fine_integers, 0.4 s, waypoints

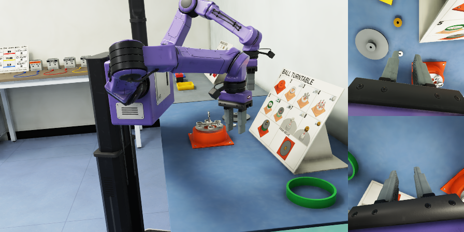R 441 -261 1012, 0 0 -100, -89 46 0, 34. L 469 182 1045, 0 -1 -100, 11 -99 1, 30. Base. Camera 533 -1302 1385, -26 92 -30, 97 25 -7
44061,-26067,101158,16253,-26868,-31,3416,46893,18191,104494,31304,1766,-21,3048,0,0,0

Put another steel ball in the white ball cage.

44078,-26079,101136,16250,-26863,-30,3416,54848,31412,100568,29949,9405,-4,3048,9,0,1
